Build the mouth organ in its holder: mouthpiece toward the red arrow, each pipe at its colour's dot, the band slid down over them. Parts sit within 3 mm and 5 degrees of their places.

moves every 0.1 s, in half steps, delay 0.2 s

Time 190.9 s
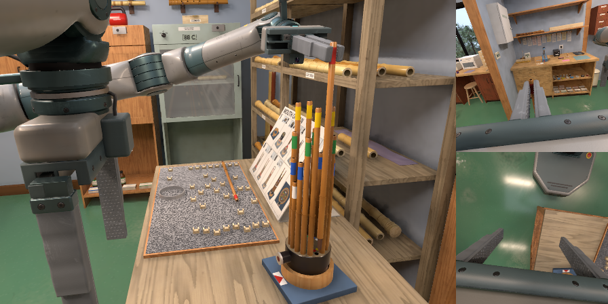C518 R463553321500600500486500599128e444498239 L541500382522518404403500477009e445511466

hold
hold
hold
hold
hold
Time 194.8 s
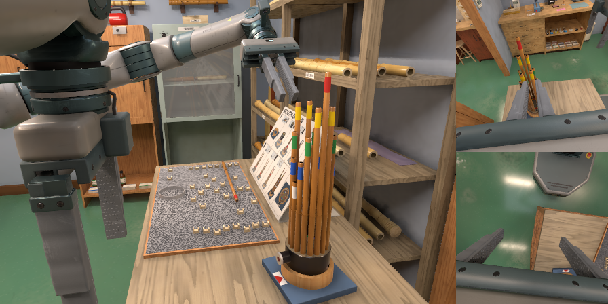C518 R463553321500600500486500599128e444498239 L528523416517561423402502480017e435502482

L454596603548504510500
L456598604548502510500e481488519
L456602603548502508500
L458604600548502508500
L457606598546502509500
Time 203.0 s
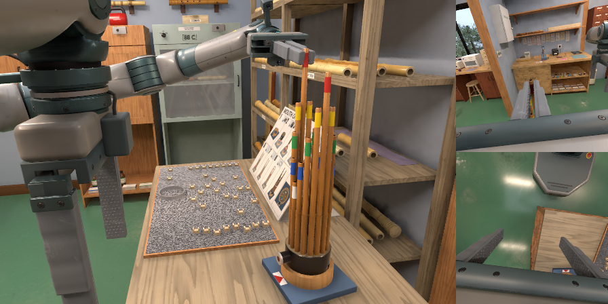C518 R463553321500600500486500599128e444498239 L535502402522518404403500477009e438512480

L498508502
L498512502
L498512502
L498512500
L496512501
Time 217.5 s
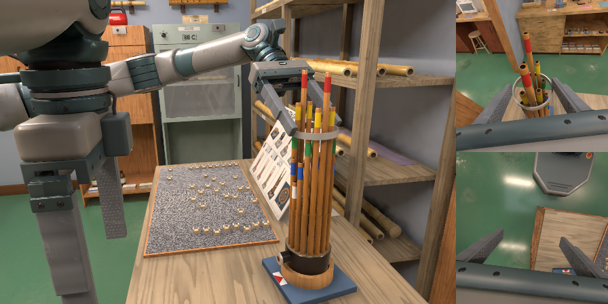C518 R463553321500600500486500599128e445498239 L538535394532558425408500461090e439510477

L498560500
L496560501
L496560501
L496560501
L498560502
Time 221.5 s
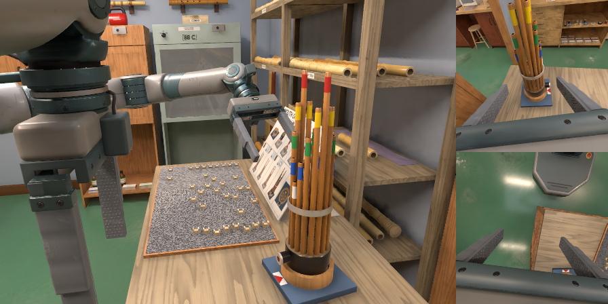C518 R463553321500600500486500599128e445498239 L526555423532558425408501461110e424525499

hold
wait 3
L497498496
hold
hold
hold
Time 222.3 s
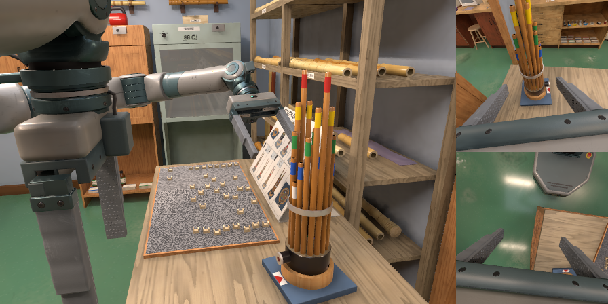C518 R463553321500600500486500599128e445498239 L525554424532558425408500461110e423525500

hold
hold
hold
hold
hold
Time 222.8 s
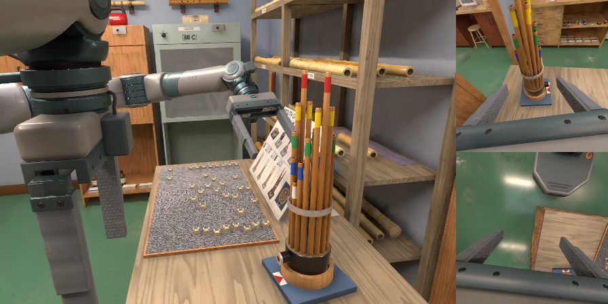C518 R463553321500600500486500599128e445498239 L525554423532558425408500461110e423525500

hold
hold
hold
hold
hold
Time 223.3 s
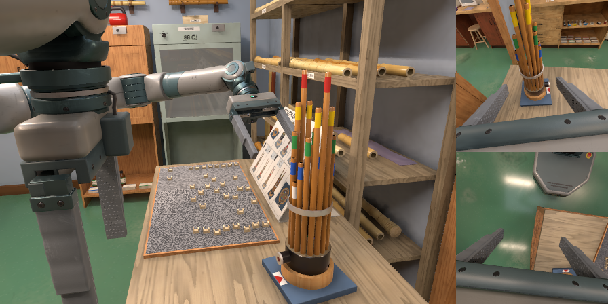C518 R463553321500600500486500599128e445498239 L525554423532558425408500461110e423525500

done
